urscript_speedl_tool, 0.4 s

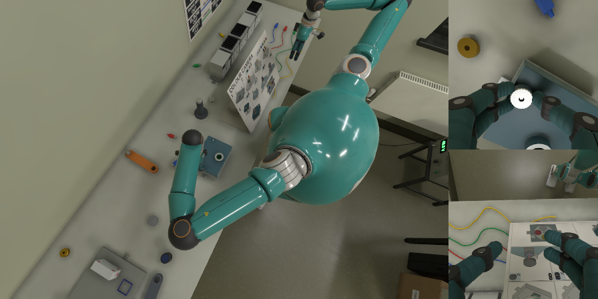R 356 728 812, 0 100 -1, -42 -1 -91, 49, tips 0 -34 145, 12 33 147, -12 32 147. L -97 882 308, 1 100 0, -1 0 100, 19, tips 0 18 145, 12 -18 146, -12 -18 146. Base. Camera 969, 2 92 39, 100 -2 0

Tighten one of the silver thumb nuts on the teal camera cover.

speedl(in_tool([0.000, 0.000, 0.000, 0.00, 0.00, 0.00]), a=5) # right
rq_move(154) # right
set_thumb([0.000, 0.000, 0.000]) # right
set_index([0.000, 0.000, 0.000]) # right
set_middle([0.000, 0.000, 0.000]) # right
speedl(in_tool([-0.003, -0.001, 0.000, -0.02, 0.00, 2.23]), a=5) # left
rq_move(246) # left
set_thumb([0.000, 0.000, 0.000]) # left
set_index([0.000, 0.000, 0.000]) # left
set_middle([0.000, 0.000, 0.000]) # left
set_base([0.000, 0.000, 0.000])
